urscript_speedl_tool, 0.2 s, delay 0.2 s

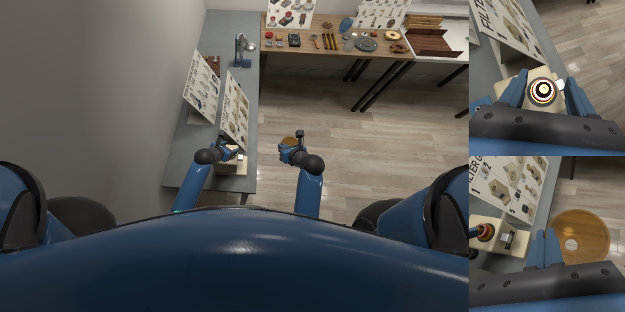R 212 679 359, -19 71 68, 97 0 26, 4. L -20 744 391, 42 71 57, 81 0 -59, 60. Base. Camera 988, 0 91 42, 100 0 0

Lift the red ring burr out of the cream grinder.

speedl(in_tool([0.000, 0.000, 0.000, 0.00, 0.00, 0.00]), a=5) # right
rq_move(244) # right
speedl(in_tool([-0.053, -0.001, 0.055, 0.00, 0.00, 0.00]), a=5) # left
rq_move(92) # left
set_base([0.000, 0.000, 0.00])
